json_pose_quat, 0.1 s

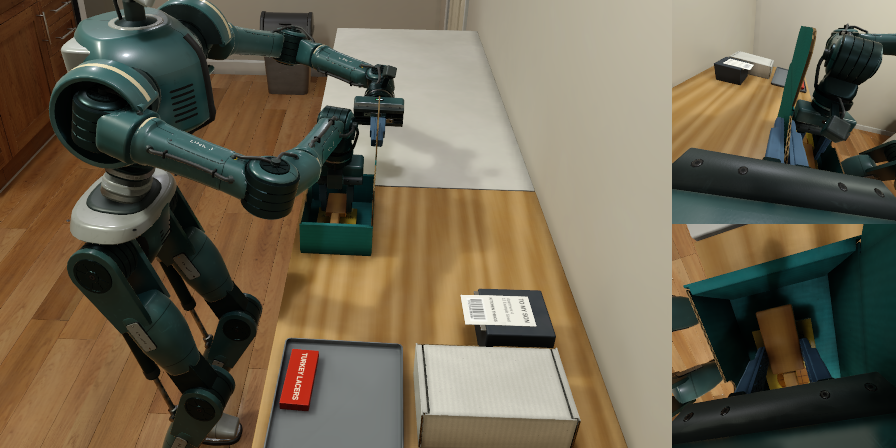R 405 45 903, -1 14 -99, 100 8 0, 43. L 480 119 1030, 8 -96 -26, -100 -9 2, 3. Base. Camera 607 -1213 1673, -13 83 -54, 99 16 0
{"right": {"position": [0.405, 0.045, 0.903], "rotation": [0.052, -0.676, -0.734, -0.046], "gripper": 0.043}, "left": {"position": [0.480, 0.119, 1.030], "rotation": [0.415, 0.590, -0.533, 0.442], "gripper": 0.003}, "base": [0.000, 0.000, 0.000]}

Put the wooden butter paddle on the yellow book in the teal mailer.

{"right": {"position": [0.406, 0.046, 0.887], "gripper": 0.056}, "left": {"gripper": 0.006}}
